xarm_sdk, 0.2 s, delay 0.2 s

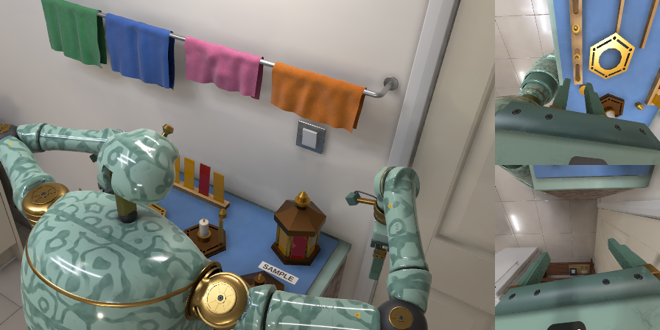R 410 -434 273, 0 -1 -100, 98 20 0, 110. L 318 274 157, 0 0 -100, 96 -26 0, 28. Base. Camera -446 -561 1119, 70 39 -60, 52 -86 4
right.set_servo_cartesian([410.3, -434.1, 273.4, -179.9, 0.4, 101.5])
right.set_gripper_position(850)
left.set_servo_cartesian([318.0, 273.8, 157.2, -180.0, 0.3, 74.8])
left.set_gripper_position(216)
base.move(0.0, 0.0, 0.0)

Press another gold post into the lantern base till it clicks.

right.set_servo_cartesian([410.3, -434.2, 273.3, -179.9, 0.4, 101.5])
left.set_servo_cartesian([317.5, 274.1, 140.8, -179.9, 0.2, 74.8])
base.move(0.0, 0.1, 0.0)
